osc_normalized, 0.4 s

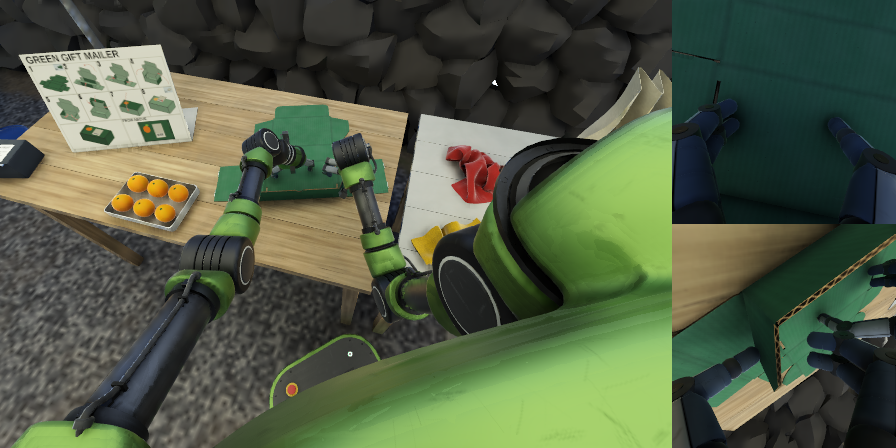R 589 -314 849, 63 10 -77, 52 68 52, 45, tips 0 -32 129, 12 30 131, -12 30 131. L 704 -202 821, 41 -9 -91, -31 -95 -5, 100, tips 0 59 145, 12 -58 146, -12 -58 147. Base. Head -29 60. Camera 88 -32 1545, 44 -24 -87, -48 -88 0

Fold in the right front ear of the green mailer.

[0.040, 0.310, -0.003, -0.184, 0.044, 0.475, 0.29, 0.000, 0.000, 0.000, 0.000, 0.000, 0.000, 0.000, 0.000, 0.000, 0.002, -0.001, -0.002, 0.000, 0.000, 0.000, -0.36, 0.000, 0.000, 0.000, 0.000, 0.000, 0.000, 0.000, 0.000, 0.000, 0.000, 0.000, 0.000, 0.000, 0.000]
